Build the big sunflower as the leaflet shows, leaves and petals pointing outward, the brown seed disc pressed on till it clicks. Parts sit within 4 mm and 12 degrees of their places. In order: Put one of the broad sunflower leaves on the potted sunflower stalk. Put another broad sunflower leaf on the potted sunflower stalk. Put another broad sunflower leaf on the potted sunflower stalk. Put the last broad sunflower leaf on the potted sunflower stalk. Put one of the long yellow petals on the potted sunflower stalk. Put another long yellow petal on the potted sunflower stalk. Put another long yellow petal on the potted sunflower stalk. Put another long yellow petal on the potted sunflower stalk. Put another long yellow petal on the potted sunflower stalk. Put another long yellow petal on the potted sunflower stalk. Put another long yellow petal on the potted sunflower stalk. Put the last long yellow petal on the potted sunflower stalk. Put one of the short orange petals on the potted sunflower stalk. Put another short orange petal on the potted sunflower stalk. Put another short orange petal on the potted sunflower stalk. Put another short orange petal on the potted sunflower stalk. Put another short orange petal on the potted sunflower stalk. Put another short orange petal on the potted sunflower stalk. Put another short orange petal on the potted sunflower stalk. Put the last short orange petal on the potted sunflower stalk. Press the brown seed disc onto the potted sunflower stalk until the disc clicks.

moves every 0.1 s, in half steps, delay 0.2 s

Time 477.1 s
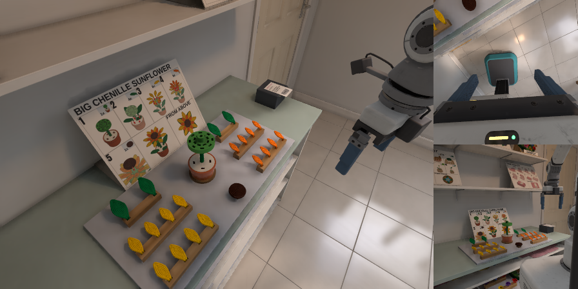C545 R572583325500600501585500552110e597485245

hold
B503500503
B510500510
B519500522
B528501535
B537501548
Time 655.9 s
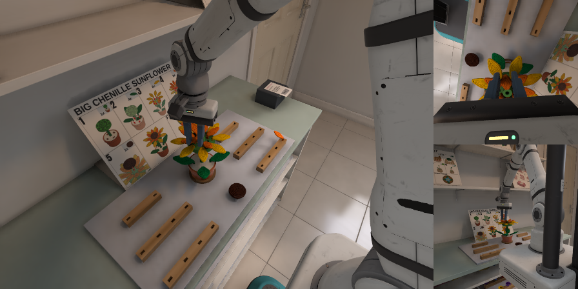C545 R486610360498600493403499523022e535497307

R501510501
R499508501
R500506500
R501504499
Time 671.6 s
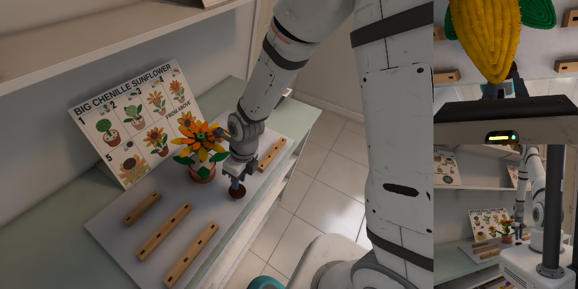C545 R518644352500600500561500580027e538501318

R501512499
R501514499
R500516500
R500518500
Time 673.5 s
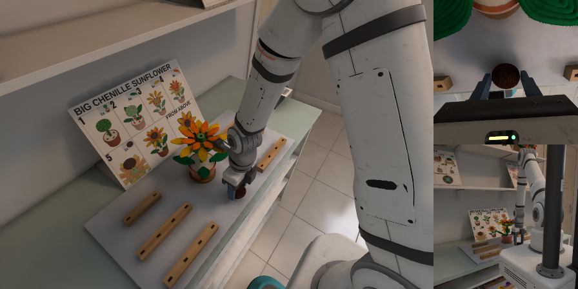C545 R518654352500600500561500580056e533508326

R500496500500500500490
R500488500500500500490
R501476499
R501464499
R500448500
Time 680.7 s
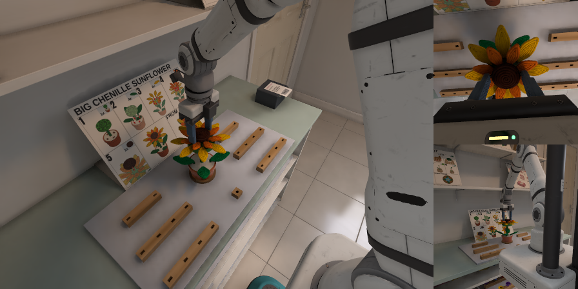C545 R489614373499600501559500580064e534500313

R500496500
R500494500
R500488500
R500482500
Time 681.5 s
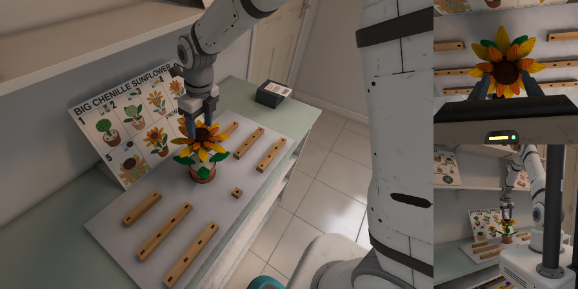C545 R489609373499600501559500580062e535499311

R533450477
R542450471
R540458472499500499500
R529470478
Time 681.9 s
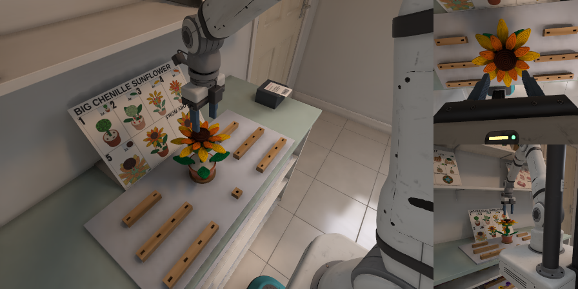C545 R493599369499600501559500580062e540494305

R517484488
R507494496
R503498497
hold
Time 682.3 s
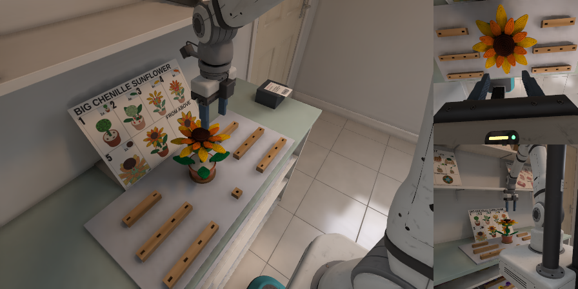C545 R499593366499600501559500580062e546491299

hold
hold
hold
hold
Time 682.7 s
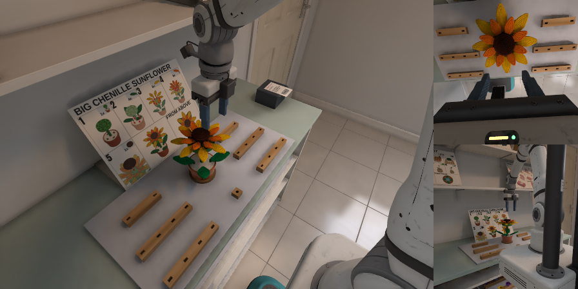C545 R499593365499600501559500580062e546491299

hold
hold
hold
hold
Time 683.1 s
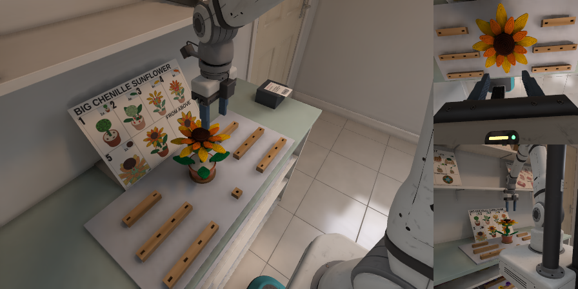C545 R499593365499600501559500580062e546491299

done
